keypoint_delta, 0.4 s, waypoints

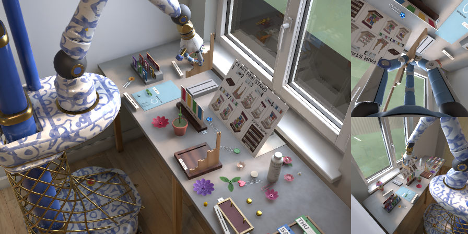R 97 1051 1447, 30 94 14, -46 1 89, 0, tips 0 -10 147, 4 4 145, -5 4 145. Base. Camera 1320, 0 69 73, 100 0 0

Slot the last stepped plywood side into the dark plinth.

R489499408502499491499500499t500516491i485489488m515490488 B500500500
